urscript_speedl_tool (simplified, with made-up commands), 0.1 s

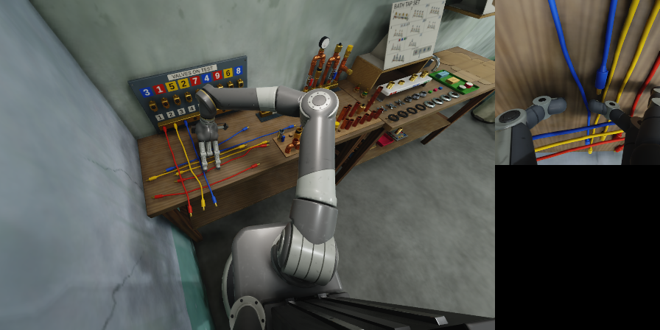R -213 681 543, -24 96 -15, 40 -4 -92, 35, tips 0 -30 157, 30 124 157, 0 28 160, -30 125 157. Base. Camera 691, 0 83 56, 100 0 0

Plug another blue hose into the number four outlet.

speedl(in_tool([0.008, 0.043, 0.009, 0.00, 0.00, 0.00]), a=5)
rq_move(196)
set_thumb([0.000, 0.000, 0.000])
set_index([0.000, 0.000, 0.000])
set_middle([0.000, 0.000, 0.000])
set_ring([0.000, 0.000, 0.000])
set_base([0.000, 0.000, 0.00])
